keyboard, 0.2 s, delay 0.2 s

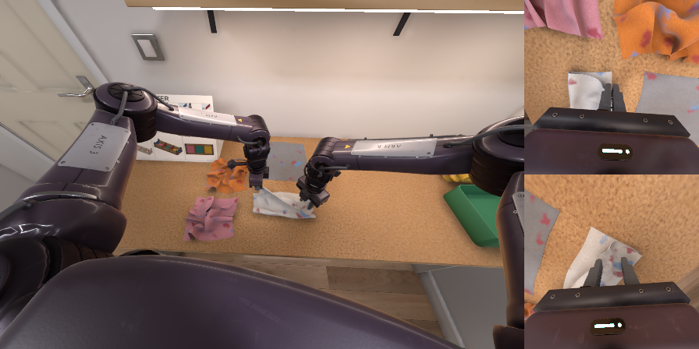R 174 621 313, 0 100 0, 56 0 -83, 34. L -20 613 381, 0 100 -4, 5 4 100, 2. Base. Camera 668, 0 81 59, 100 0 0

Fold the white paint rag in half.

R> f4 s1 L> x1
